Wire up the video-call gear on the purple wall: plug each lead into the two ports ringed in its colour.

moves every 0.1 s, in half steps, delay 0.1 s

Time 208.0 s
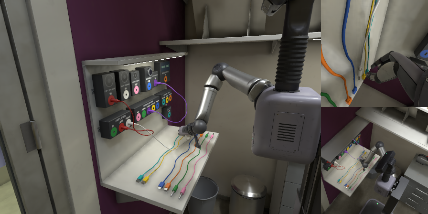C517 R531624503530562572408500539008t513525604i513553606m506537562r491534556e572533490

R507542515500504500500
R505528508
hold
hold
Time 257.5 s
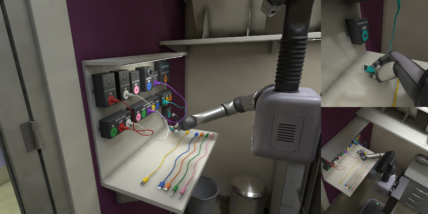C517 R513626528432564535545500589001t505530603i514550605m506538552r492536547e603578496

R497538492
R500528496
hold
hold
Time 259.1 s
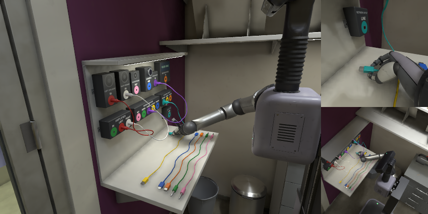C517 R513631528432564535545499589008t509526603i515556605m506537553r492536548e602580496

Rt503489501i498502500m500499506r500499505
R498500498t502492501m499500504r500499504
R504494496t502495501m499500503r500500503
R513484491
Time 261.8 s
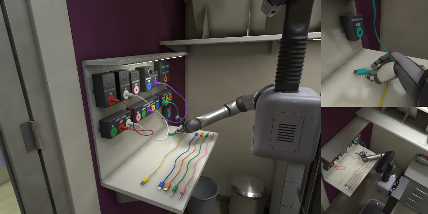C517 R518626525432564535545500589011t513523604i513556606m505536562r492534555e607576497

R493518515498456496500t500502500i500497499m500500501r500499500
R493520515498450496500i500501500r500500501
R492520517498448496500r500500501
R493520515498450496500
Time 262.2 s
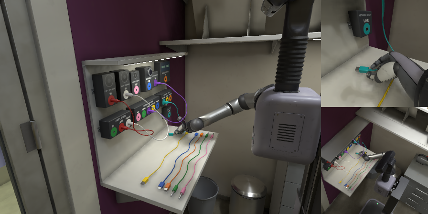C517 R517629527427566519525500597006t513526604i513553605m505536562r492534556e611573498

R493514511498462498500
hold
hold
hold
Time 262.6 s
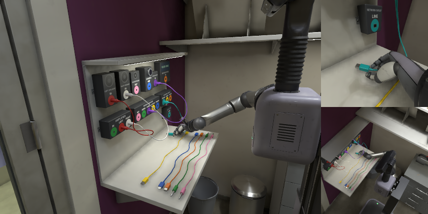C517 R516631528425567504506500600008t513525604i513554605m505536563r492534556e614571498

hold
Rt499504500i500497500
Rt499505500i500496500
Ri500496500
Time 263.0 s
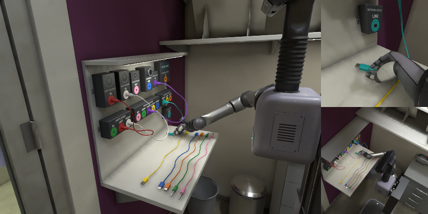C517 R516631528425567504505500600006t513526604i513553605m505536563r492534556e614571498

Rt499505500i500495500
Rt499505500i500495500
Rt499505500i500500499
Rt500505498i501494498m500500499r500500499
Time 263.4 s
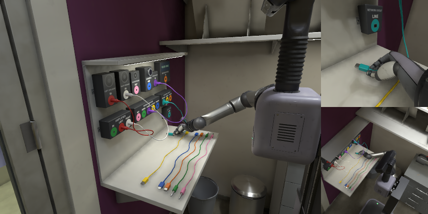C517 R516631528425566504505500600000t513531605i513549606m505536563r492534556e614571498

Rt500509497i502490497m500500498r500500498
Rm500500497r500500497
R500492498t499504499i500495499m500500497
R500482498t499505498i500494498m500500497r500500498
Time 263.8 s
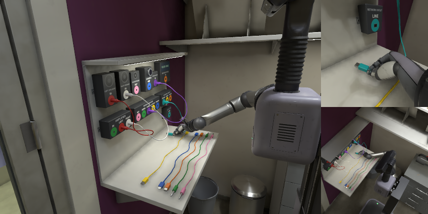C517 R516631528425567504505500600000t514532604i514547605m505536560r492534553e614571498

R500468498t499504499i500496499m500500497r500500498
R498458498r500501498
R498464498
R498476498t500505499i501495499
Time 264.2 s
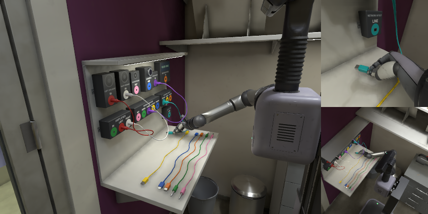C517 R516627528425567504505500600000t513532605i514546606m505536557r492534551e615569498

hold
Rt501504499i501496499
Rt501505498i501495498m500501499r500500499
R500498498t501506498i501494498
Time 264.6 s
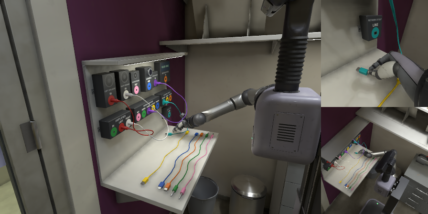C517 R516625528425567504505500600000t513535604i514544605m505536557r492535551e616568498

Rt501507498i501493498m500501498r500501498
hold
Rt500503498i500497498m500499500r500500501
Rt500496500i499505500m500499504r500499504
Rt500490500i499510500m500500505r500499505
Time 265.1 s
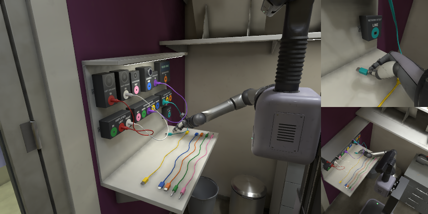C517 R516625528425567504505500600000t513534604i514544605m505537556r492535550e616568498

Rr500499505
Ri499507500m500501503
Ri499503500m500500502
hold
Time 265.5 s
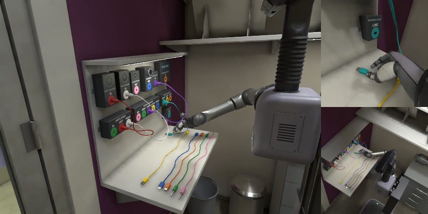C517 R516625528425567504505500600007t513525604i513553605m505537561r492534555e616568498

R502498498
R518494498m500499501
R537490495
R553486494502498500500
R557486495
